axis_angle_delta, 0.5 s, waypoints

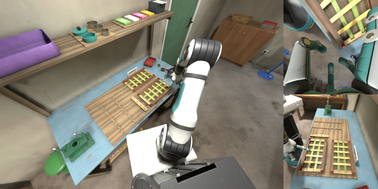R 537 -295 161, 1 0 -100, 48 -88 1, 45, tips 0 -30 132, 112 -36 129, 18 25 133, -18 25 132, -112 -36 129. Base. Camera 12 166 881, 56 -16 -81, -27 -96 0

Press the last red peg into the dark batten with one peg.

position: -0.2 0.1 0.2; rotation: 0.55 0.83 -0.03 0.3; gripper: 4.5; thumb: 0.0 0.0 0.0; index: -0.1 0.0 0.1; middle: 0.0 0.0 0.0; ring: 0.0 0.0 0.0; little: 0.0 0.0 0.0
